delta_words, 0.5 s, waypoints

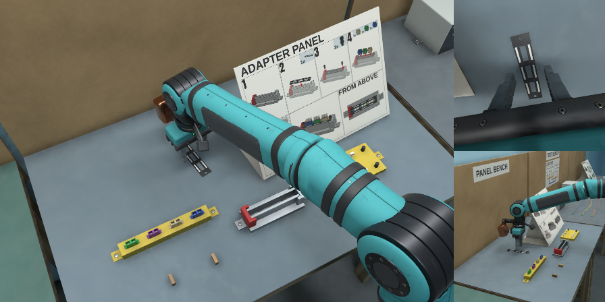R -88 930 648, 0 100 0, -81 -1 -59, 47. Camera 965, 0 82 57, 100 0 0

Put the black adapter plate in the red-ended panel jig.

R left 4 down 6 away 6 tipaway 0
